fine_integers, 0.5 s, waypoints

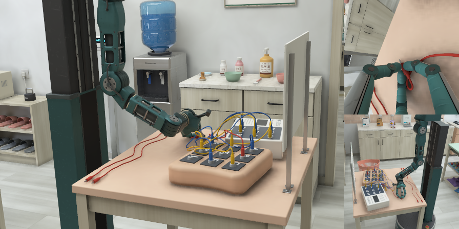R 295 238 16, 10 77 -63, -7 -63 -77, 7, tips 0 -10 149, 11 7 150, -11 6 150. Base. Camera 912 -1449 552, -39 89 -24, 92 39 -4
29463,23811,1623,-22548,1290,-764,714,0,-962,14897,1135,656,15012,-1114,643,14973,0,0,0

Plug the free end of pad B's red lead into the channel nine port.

29224,23929,1306,-22616,1315,-651,0,0,-762,14797,105,38,14538,-215,144,14579,-3,0,2
